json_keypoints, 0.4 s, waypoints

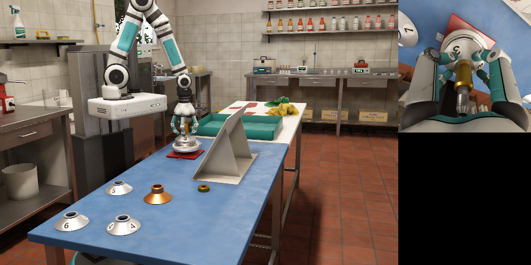R 252 245 117, 0 0 -100, -4 -100 0, 54, tips 0 -35 146, 34 -11 146, 21 28 146, -21 28 147, -34 -11 147. Base. Camera 1499 -992 543, -66 71 -24, 73 68 -2
{"arm": {"points": [252.0, 244.4, 237.4, 253.1, 281.8, 117.5, 250.1, 207.7, 117.3], "thumb": [0.0, -35.0, 146.2], "index": [33.7, -10.9, 146.4], "middle": [20.7, 28.5, 146.5], "ring": [-20.5, 28.3, 146.6], "little": [-34.2, -10.6, 147.1]}, "base": [0.0, 0.0, 0.000]}

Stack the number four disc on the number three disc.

{"arm": {"points": [253.8, 241.4, 327.0, 256.2, 278.0, 206.9, 251.8, 204.1, 207.2], "thumb": [0.0, -34.4, 146.2], "index": [33.3, -10.4, 146.4], "middle": [20.3, 28.3, 146.7], "ring": [-20.7, 28.3, 146.5], "little": [-34.7, -10.9, 147.1]}, "base": [0.0, -0.1, 0.000]}
